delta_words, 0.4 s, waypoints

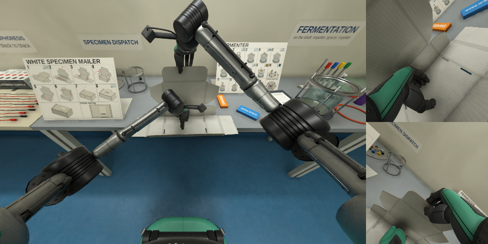R -9 225 483, 1 99 15, -12 -15 98, 0, tips 17 55 119, 21 68 125, 5 67 124, -13 67 121, -27 67 109. L 6 457 419, 0 100 -8, -25 -8 -97, 46, tips 15 -17 125, 21 -78 126, 4 -78 125, -12 -77 122, -28 -78 109. Base. Head 0 40. Camera 1297, 0 73 68, 100 0 0

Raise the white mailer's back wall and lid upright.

R right 1 down 3 near 4 tipaway 0t502515491i499486496m500494498r501496499l500499500 L left 1 down 9 away 1 tipnear 1 open 4t500501500i500496500m500496501l500500500 B500500500
